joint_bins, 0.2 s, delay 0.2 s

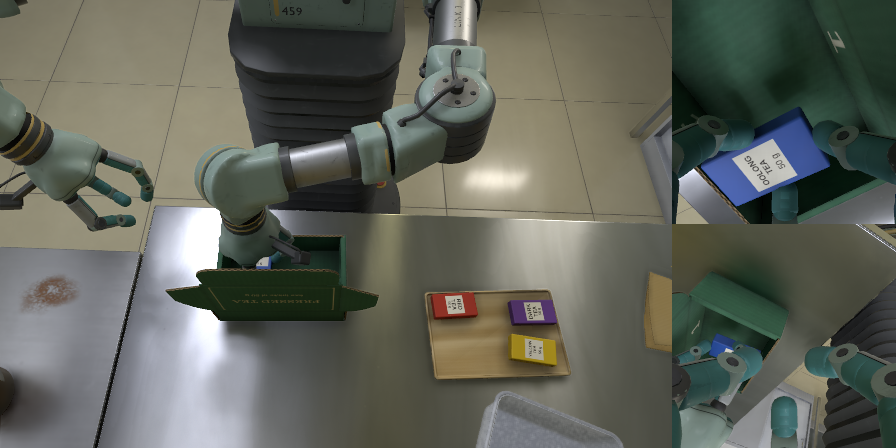R joints 96 60 -84 102 -98 100 13, 475 -256 195, 1 42 -91, -100 0 0, 32, tips 0 -24 147, 21 12 147, -21 12 147. L joints 93 0 -96 78 -121 101 49, 519 -76 83, 7 0 -100, 100 5 7, 43, tips 0 29 146, 26 -15 146, -27 -15 146. Torso joints 358. Base. Camera 791 48 789, -45 0 -89, -4 100 2

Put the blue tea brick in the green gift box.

128 128 128 128 128 128 128 58 128 128 128 128 128 128 128 128 128 120 127 125 123 124 121 130 52 128 128 128 128 128 128 128 128 128 128 128 128 128
